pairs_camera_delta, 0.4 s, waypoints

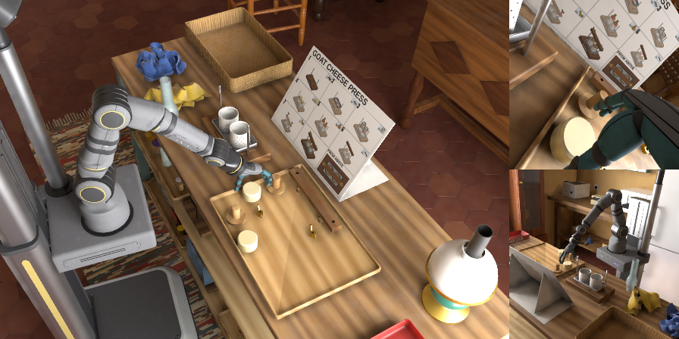R -8 45 1609, -1 67 74, 95 -23 22, 81, tips 13 -10 103, 17 88 105, 3 88 105. Camera 2084, 1 -67 -74

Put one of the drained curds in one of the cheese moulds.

position x=-1 y=+1 z=+4 thumb thumb_x=+0 thumb_y=+4 thumb_z=+1 index index_x=+0 index_y=-3 index_z=+1 middle middle_x=+1 middle_y=-2 middle_z=+0
